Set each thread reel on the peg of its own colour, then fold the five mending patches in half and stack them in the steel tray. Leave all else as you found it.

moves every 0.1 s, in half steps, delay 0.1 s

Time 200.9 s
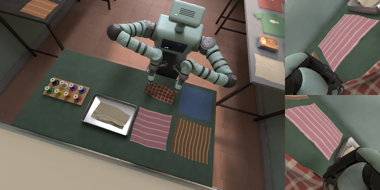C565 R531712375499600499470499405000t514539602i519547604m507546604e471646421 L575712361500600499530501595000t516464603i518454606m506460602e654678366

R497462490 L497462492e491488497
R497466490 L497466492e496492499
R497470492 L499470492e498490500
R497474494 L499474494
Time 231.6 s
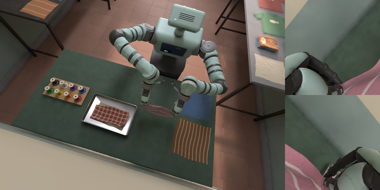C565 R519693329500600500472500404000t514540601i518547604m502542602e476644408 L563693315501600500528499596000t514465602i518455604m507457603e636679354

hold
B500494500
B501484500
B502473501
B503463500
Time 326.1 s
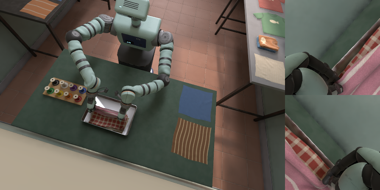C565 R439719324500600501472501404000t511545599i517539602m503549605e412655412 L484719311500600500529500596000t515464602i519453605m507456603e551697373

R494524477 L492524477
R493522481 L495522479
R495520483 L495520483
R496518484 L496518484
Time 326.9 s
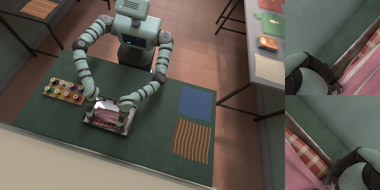C565 R436730315500600500472500404000t511545599i517539602m503549605e418666406 L481730301500600500529500596000t515464602i519453605m507456603e544697374

R499510494 L499508494
R497508496 L501506496
L502502500
hold
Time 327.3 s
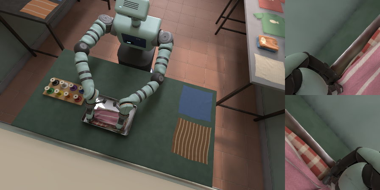C565 R435733313500600500472500404000t511545599i517539602m503549605e420669405 L481732299500600500529500596000t515464602i519453605m507456603e541697374

hold
R501496504
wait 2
L503496506
hold
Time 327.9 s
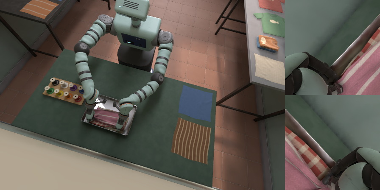C565 R435733313500600500472500404000t511545599i517539602m503549605e420670405 L481733299499600500529500596000t515464602i519453605m507456603e541697374

hold
hold
Rt506519487i499488492m501488494 Lt503473484i497522488m497508496
Rt503502498i500500499m501497498 Lt500489495i498509495m497500499
Rt502481504i501516503m500508500 Lt499510501i499493499m498488501
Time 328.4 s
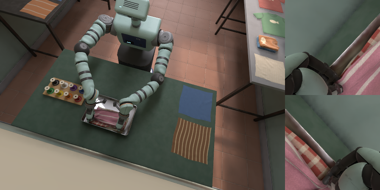C565 R435733313500600500472500404000t511545599i517540602m503549605e420670405 L481732299499600500529500596000t514464602i519453605m505456604e542697374

Rt502473505i500520503m500511500 Lt499518502i499487500m499484501
Rt502470506i500521503m500512501 Lt499521503i500486501m499485502
Rt501484503i499510501m500506501 Lt499513502i500491501m500493501
Rt500495500i500502500 Lt500504500i500497500
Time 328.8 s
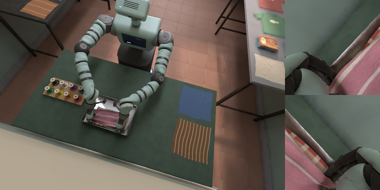C565 R435733313500600500472500404029t513519604i518561605m503561605e420670405 L481732299499600500529500596028t513481604i518440605m503440605e542697374

Rm500499500
Rt500501500 Li500501500
hold
hold
Lt500500501
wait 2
R501484504t500499500i500501500m500502500 L502484502t500502500i500498500m500499500
R501472504t500497500i500502500m500503500 L502472502t500503500i500497500m500498500
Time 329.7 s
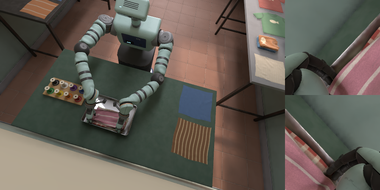C565 R435733313500600500472500404030t513518605i518561605m503561605e420670405 L481732299499600500529500596030t513482605i518440605m504439605e542697374

R499466504498502500500i500503500m500503500 L503466504500498498500t500503500i500497500m500497500
R499462506 L503462504
R501460508t500497500i500503500m500503500 L503460508t500503500i500497500m500497500
R504460514t500498500m500502500 L504460516498500500500i500498500
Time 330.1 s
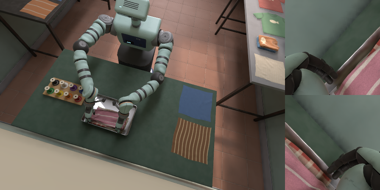C565 R435726313500600499471499404036t513515605i518563605m503564606e419666406 L481726299500600500528500596036t513485605i518436605m504436605e541693374

R509456533t500497500i500503500m500503500 L509458533t500503500i500497500m500497500
R514456552498500500500 L516456552
R519460570t500497500i500503500m500503500 L521458570t500503500i500497500m500497500
R523466582i500502500 L522468580500500500500i500498500m500498500
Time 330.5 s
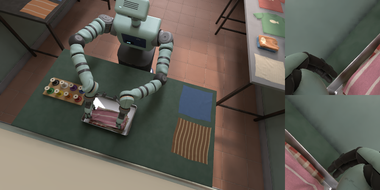C565 R437717319500600498471498404041t513513605i518566605m503567606e414657410 L483717305500600498528502596042t513488605i518433605m504433605e547694373

R522478580t500497500i500503500m500502500 L522480580t500503500i500498500m500498500
R519488574 L522488576i500498500m500498500e541514502
R519494570502500500500t500498500m500502500 L519492570502500500500t500502500i500498500
R518494566t500498500i500502500m500502500 L518494566t500502500i500498500m500498500
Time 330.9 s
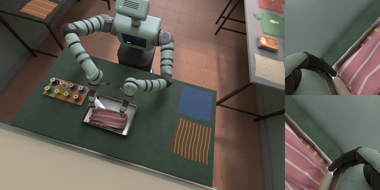C565 R441713336500600497471497404047t512510605i518569605m503569606e407647418 L488713322499600497528503596047t513490605i518431605m504431605e558699373

R518494562 L517496560
R517496556500500500500m500501500 L514496554i500499500
R513496547t500499500 L511496547502500500500
R510498539 L510496539
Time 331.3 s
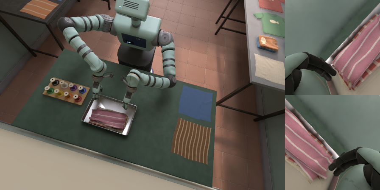C565 R445712349499600496471496404050t512508605i518571605m503571606e403643424 L492712335499600497528503596051t513492605i518429605m504429605e565700374

R509498533 L509498533
R508498527 L508498527
R504498516 L505496517
hold
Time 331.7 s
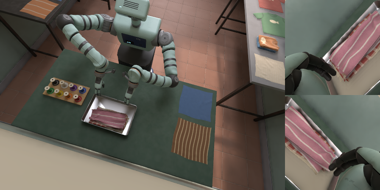C565 R447712356500600497471497404051t512508605i518571605m503571605e402641426 L494712342499600497528503596051t513492605i518429605m504429605e568700374

R500496502
hold
hold
hold
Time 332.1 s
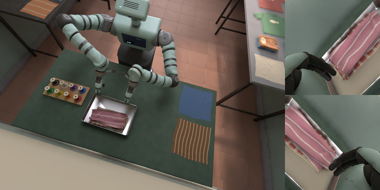C565 R447712356500600497471497404051t512508605i518571605m503571605e402641426 L494712343499600498528502596051t513492605i518429605m504429605e568700374

L498496502
hold
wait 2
R497498494t500502500i500498500m500499500 L497498496t500498500i500502500m500501500
R494500487500498502500t501508499i499494500m500497499 L494498489t501493500i500506500m500503500
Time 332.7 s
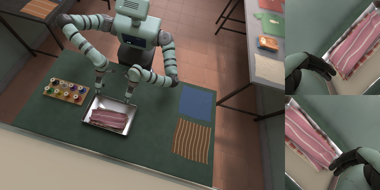C565 R447712356500600497471497404051t512508605i518571605m503571605e402641426 L494712342499600498528502596051t513492605i518429605m504429605e568700374

R493502479500496502500t501500500i500499500m500499500 L491500483500498500500t500499500i500502500m500501500
R490504473500496500500t501511499i500492499m500495499 L489504481t501489498i500508499m500505499
R487508468500496500500t500501500i500498500m500498500 L486508478498498500500t500499500i500501500m500502500
R484510464500494500500t500506499i500496500m500498500 L486510474498496500500t500494499i500504500m500503500
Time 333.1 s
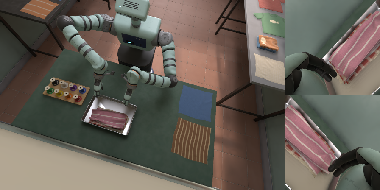C565 R446713352499600498473498404043t513512605i518567605m503568605e402642425 L492713339500600498527502596042t513487605i518434605m504431605e566700374

R484514460500492500500t501517496i500489498m500494499 L484514472t501484497i500511498m500507499
R483518458500492500500t499502500i500497500m500496500 L483518470500496500500t499498500i500503500m500504500
R484524460500492500500m500496501 L486522472t499501500i500500501m500501500
R486526464498490500500t499499501i500499501m500499501 L486524474498496500500t500496500i500503500m500502500
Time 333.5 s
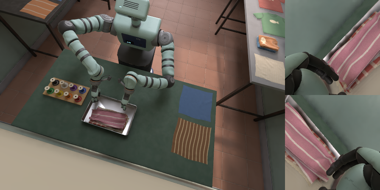C565 R442717342499600499478499402023t514524603i518558604m503563604e403647421 L488717332500600498525502597023t514476603i518442604m504438605e561702374

R489526469500490500500t500498501i500500501 L489528479498496500500t500503500i500499500m500501500
R490526473500492500500t500503500i500498500m500498500 L491528483500496500500t500495499i500504499m500503499
R493526481500494500500t501510498i500493499m500494499 L492526487t500503501i500499501m500501501
R494522487500494500500t500499500i500499500m500497500 L494522489500498502500t500499500m500500501
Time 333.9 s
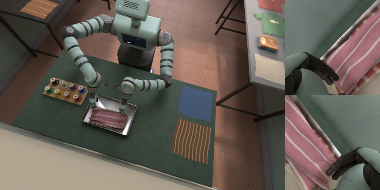C565 R439724335499600500485499401028t513520604i518559605m503562605e404654417 L485724326500600499522501598025t513478603i518442605m504439605e557704374

R495518491500494500500t500497501 L497518492502498502500t500493499i500505499m500502500
R497514492500496500500 L497512496t500500501i500501500m500501500
R499506496 L498506500t500504501i500498500m500502500
Rt500499500
